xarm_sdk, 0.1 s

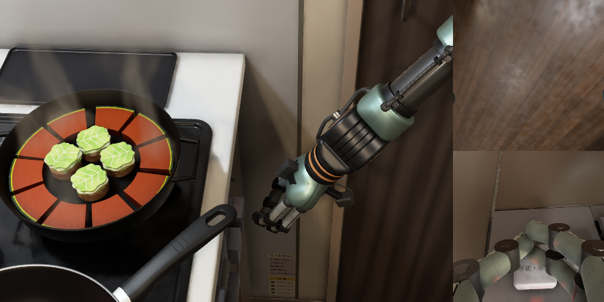R 246 -479 692, 50 -26 -83, 46 89 0, 0, tips 0 -4 145, 12 6 146, -12 4 147. L 140 316 555, 10 9 -99, -99 4 -9, 126, tips 0 75 145, 12 -74 147, -12 -74 147. Base. Camera 495 163 1639, -19 -63 -75, -93 36 -7
right.set_servo_cartesian([246.3, -479.4, 691.6, 179.8, 34.3, 152.5])
right.set_gripper_position(0)
right.move_thumb(0.0, -4.4, 145.0)
right.move_index(11.5, 6.2, 145.8)
right.move_middle(-11.5, 4.3, 146.5)
left.set_servo_cartesian([139.6, 316.3, 554.7, -174.5, 5.6, -91.5])
left.set_gripper_position(850)
left.move_thumb(0.0, 75.1, 145.5)
left.move_index(11.5, -74.1, 146.5)
left.move_middle(-11.5, -74.1, 146.5)
base.move(0.0, 0.0, 0.0)

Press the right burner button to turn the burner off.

right.set_servo_cartesian([251.1, -481.8, 692.1, 179.8, 34.3, 152.5])
right.move_thumb(0.0, -1.7, 143.9)
right.move_middle(-11.5, 1.2, 145.4)
